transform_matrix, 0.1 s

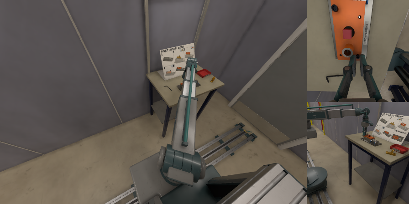R 572 -449 914, 0 0 -100, -100 -9 0, 8. Base. Camera 24 137 1558, 58 -27 -77, -43 -90 0
matrix: 0.090 -0.996 -0.002 0.572 -0.996 -0.090 -0.003 -0.449 0.002 0.002 -1.000 0.914; gripper: 0.008
base: 0.000 0.000 0.000

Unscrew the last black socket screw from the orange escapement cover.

matrix: 0.671 -0.742 0.000 0.568 -0.742 -0.671 -0.003 -0.451 0.002 0.002 -1.000 0.914; gripper: 0.006
